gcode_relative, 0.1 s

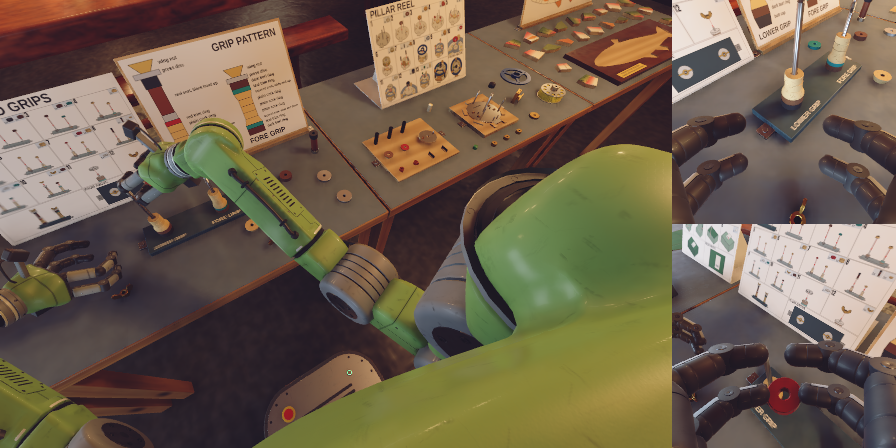R 631 108 1017, 62 60 -50, 70 -72 1, 11, tips 18 -18 128, 18 8 127, -18 19 130, -18 -19 130. L 573 259 908, 56 -66 -50, -76 -65 0, 57, tips 18 36 137, 18 -36 137, -18 -37 138, -18 37 138. Base. Camera 93 -34 1450, 46 -28 -85, -51 -86 0

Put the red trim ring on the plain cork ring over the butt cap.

T1 G91 G1 X-1.2 Y5.1 Z0.4 A0.0 B0.0 C0.0 S10.3
T2 G91 G1 X0.0 Y0.0 Z0.0 A0.0 B0.0 C0.0 S56.7
